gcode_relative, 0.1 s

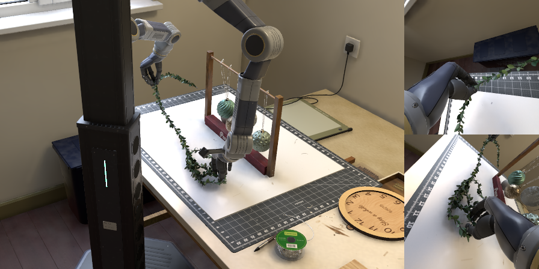R 4 -325 96, 3 2 -100, 87 48 4, 14, tips 16 34 123, 21 62 124, 4 63 125, -13 61 122, -27 63 109. L 463 31 196, -4 -17 -99, -22 -96 17, 0, tips 15 -41 124, 22 -52 126, 6 -52 126, -12 -47 122, -28 -49 109. Camera -1387 -538 1088, 84 17 -51, 21 -98 3

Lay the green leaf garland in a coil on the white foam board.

T1 G91 G1 X-0.7 Y3.1 Z12.8 A0.2 B0.2 C-3.5 S6.4
T1 M100 (middle) 0.0 -2.6 0.1
T1 M100 (ring) 0.0 -1.7 0.0
T1 M100 (little) 0.0 -1.7 0.0
